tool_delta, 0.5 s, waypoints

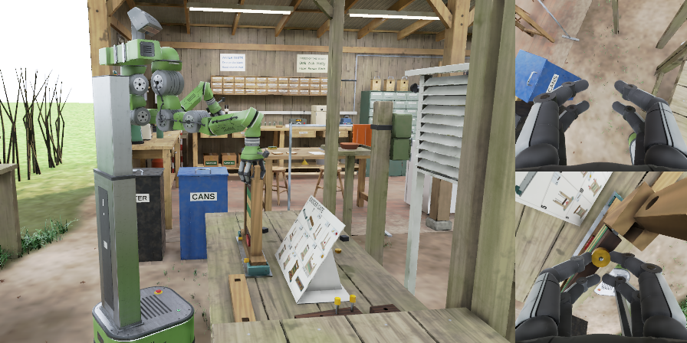R -20 335 1615, 0 100 0, -70 0 -71, 21, tips 18 -19 146, 18 19 146, -18 9 142, -18 -9 142. L -230 156 2643, 37 82 44, 48 23 -85, 37, tips 18 27 147, 18 -26 146, -18 -26 146, -18 26 146. Base. Camera 1364, 0 18 98, 100 -1 0

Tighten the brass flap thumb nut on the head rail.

R507486499500500605486t500505498i500492497m500503502r500497502 L500500500500500500499t500499500i500501500m500501500r500500500 B500500500
